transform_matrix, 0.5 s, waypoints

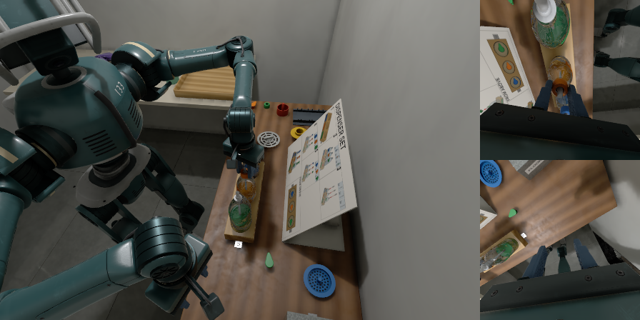R 500 -238 1105, 0 1 -100, -8 -100 -1, 52. L 444 122 1018, 1 0 -100, -99 12 -1, 30. Base. Camera 661 -300 1624, -31 57 -76, 90 43 -5
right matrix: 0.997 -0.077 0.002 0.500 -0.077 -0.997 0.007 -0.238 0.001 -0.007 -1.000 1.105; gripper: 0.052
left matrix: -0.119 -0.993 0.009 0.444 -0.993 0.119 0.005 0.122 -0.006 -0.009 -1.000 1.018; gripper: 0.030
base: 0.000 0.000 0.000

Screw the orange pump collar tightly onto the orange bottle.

right matrix: 0.997 -0.077 0.002 0.500 -0.077 -0.997 0.007 -0.238 0.001 -0.007 -1.000 1.104
left matrix: -0.756 -0.655 0.009 0.443 -0.655 0.756 0.000 0.122 -0.007 -0.005 -1.000 1.013; gripper: 0.024
